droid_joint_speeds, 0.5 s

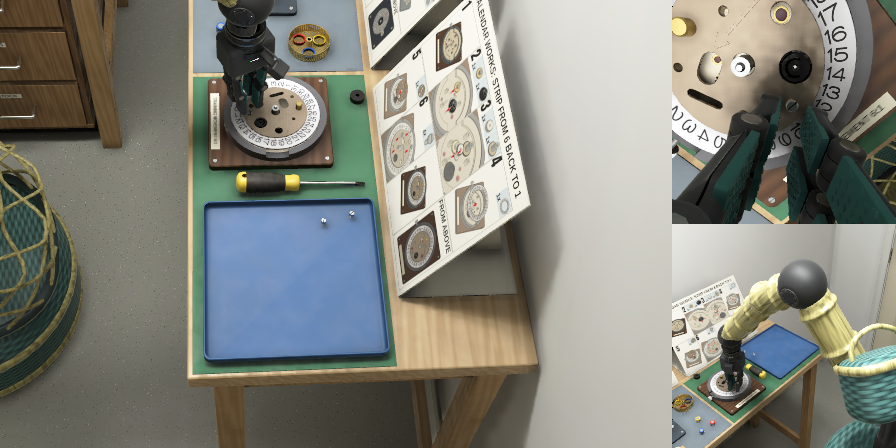R joints 152 -9 -9 115 20 -42 52, 662 -240 68, -1 1 -100, -95 -32 1, 17. Torso joints 556. Camera 477 -1299 1396, 18 50 -85, 97 -23 7

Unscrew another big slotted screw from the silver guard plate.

[-0.05, 0.01, 0.01, 0.01, 0.01, 0.06, -0.01, 0.85, 0.000]
